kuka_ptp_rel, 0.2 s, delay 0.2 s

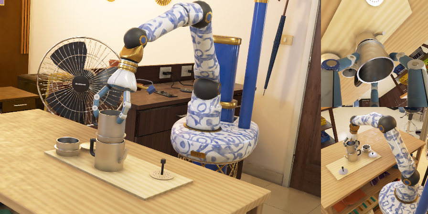R joints 2 27 -18 88 12 48 -15, 613 -145 169, 31 -8 -95, 94 -13 32, 77, tips 0 -46 146, 40 23 146, -41 24 146. Torso joints 504. Base. Camera 1831 441 512, -92 -33 -22, -35 93 10

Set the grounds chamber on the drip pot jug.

PTP_REL {A1 0.09, A2 0.31, A3 0.12, A4 0.33, A5 0.14, A6 -0.63, A7 -0.12}
GRIP(62.7)
SET_middle({middle_x 1.1, middle_y 0.5, middle_z -0.9})
